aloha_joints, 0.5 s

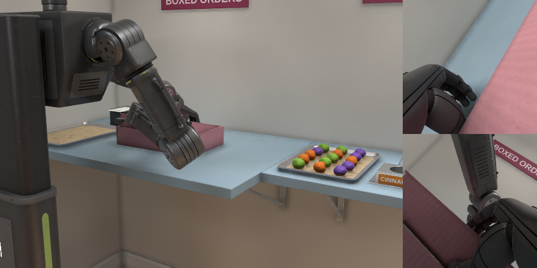R joints 17 26 -61 119 -38 -47 65, 466 30 951, 64 30 -71, 64 29 71, 47, tips 13 9 104, 18 69 106, 3 68 105, -11 68 102, -24 70 92. L joints 74 3 -102 35 80 -30 16, 702 19 872, 5 -2 -100, -91 42 -5, 30, tips 13 -18 105, 17 -61 106, 3 -61 105, -11 -61 103, -23 -62 92. Torso joints 779. Base. Camera -760 -1003 1262, 81 54 -22, 55 -83 0
[1.287, 0.058, -1.782, 0.611, 1.396, -0.521, 0.282, 0.37, 0.013, -0.018, 0.105, 0.017, -0.061, 0.106, 0.003, -0.061, 0.105, -0.011, -0.061, 0.103, -0.023, -0.062, 0.092, 0.303, 0.458, -1.064, 2.075, -0.664, -0.822, 1.134, 0.58, 0.013, 0.009, 0.104, 0.018, 0.069, 0.106, 0.003, 0.068, 0.105, -0.011, 0.068, 0.102, -0.024, 0.070, 0.092, 0.779, 0.000, 0.000, 0.000]

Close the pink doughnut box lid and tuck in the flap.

[1.280, 0.020, -1.737, 0.517, 1.455, -0.535, 0.169, 0.39, 0.013, -0.016, 0.104, 0.017, -0.061, 0.106, 0.004, -0.061, 0.105, -0.011, -0.062, 0.103, -0.023, -0.062, 0.092, 0.408, 0.449, -1.116, 2.138, -0.343, -1.069, 0.967, 0.49, 0.011, 0.014, 0.104, 0.018, 0.066, 0.105, 0.003, 0.067, 0.104, -0.011, 0.069, 0.102, -0.023, 0.069, 0.092, 0.779, 0.000, 0.000, 0.000]
